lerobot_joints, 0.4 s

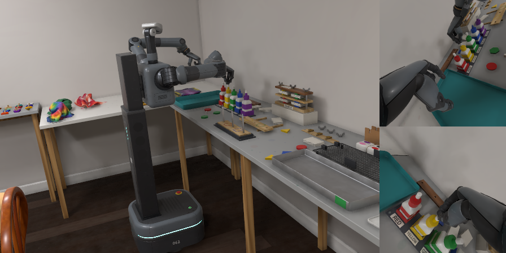R joints 88 22 -73 87 55 -76 72, 609 153 187, 0 0 -100, 97 25 0, 0, tips 17 42 123, 24 52 125, 6 48 123, -14 43 58. L joints 35 129 -34 113 142 -50 -29, 478 422 268, 0 1 -100, -86 51 0, 39, tips 17 -9 124, 27 -84 125, 6 -44 75, -13 -40 66. Torso joints 587. Base. Camera -482 -2172 669, 30 91 -29, 93 -34 -10
{"right_j1.pos": 88.3, "right_j2.pos": 22.4, "right_j3.pos": -73.1, "right_j4.pos": 87.1, "right_j5.pos": 55.1, "right_j6.pos": -76.1, "right_j7.pos": 71.6, "right_grip.pos": 0, "right_thumb_x.pos": 16.9, "right_thumb_y.pos": 42.5, "right_thumb_z.pos": 122.9, "right_index_x.pos": 23.9, "right_index_y.pos": 51.6, "right_index_z.pos": 125.1, "right_middle_x.pos": 5.6, "right_middle_y.pos": 47.6, "right_middle_z.pos": 122.9, "right_ring_x.pos": -13.5, "right_ring_y.pos": 42.7, "right_ring_z.pos": 57.8, "left_j1.pos": 35.4, "left_j2.pos": 129.4, "left_j3.pos": -33.6, "left_j4.pos": 113.5, "left_j5.pos": 141.6, "left_j6.pos": -49.7, "left_j7.pos": -28.8, "left_grip.pos": 41, "left_thumb_x.pos": 16.7, "left_thumb_y.pos": -8.6, "left_thumb_z.pos": 123.7, "left_index_x.pos": 26.9, "left_index_y.pos": -84.3, "left_index_z.pos": 125.4, "left_middle_x.pos": 5.6, "left_middle_y.pos": -44.0, "left_middle_z.pos": 74.8, "left_ring_x.pos": -13.1, "left_ring_y.pos": -40.0, "left_ring_z.pos": 66.3, "t1.pos": 587.4, "forward.pos": 0.0, "left.pos": 0.0, "turn_left.pos": 0.0}

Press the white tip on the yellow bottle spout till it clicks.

{"right_j1.pos": 87.7, "right_j2.pos": 25.2, "right_j3.pos": -72.4, "right_j4.pos": 97.0, "right_j5.pos": 53.4, "right_j6.pos": -83.9, "right_j7.pos": 81.9, "right_grip.pos": 4, "right_thumb_x.pos": 16.9, "right_thumb_y.pos": 33.1, "right_thumb_z.pos": 123.0, "right_index_x.pos": 24.9, "right_index_y.pos": 62.8, "right_index_z.pos": 125.4, "right_middle_x.pos": 5.6, "right_middle_y.pos": 61.8, "right_middle_z.pos": 124.1, "right_ring_x.pos": -13.5, "right_ring_y.pos": 41.2, "right_ring_z.pos": 63.7, "left_j1.pos": 35.3, "left_j2.pos": 129.2, "left_j3.pos": -33.5, "left_j4.pos": 113.3, "left_j5.pos": 141.5, "left_j6.pos": -49.8, "left_j7.pos": -28.7, "left_grip.pos": 40, "left_thumb_x.pos": 16.8, "left_thumb_y.pos": -8.4, "left_thumb_z.pos": 123.7, "left_index_x.pos": 26.6, "left_index_y.pos": -84.5, "left_index_z.pos": 125.4, "left_middle_x.pos": 5.6, "left_middle_y.pos": -44.0, "left_middle_z.pos": 74.9, "left_ring_x.pos": -13.2, "left_ring_y.pos": -40.2, "left_ring_z.pos": 66.3, "t1.pos": 587.7, "forward.pos": 0.0, "left.pos": 0.0, "turn_left.pos": 0.0}
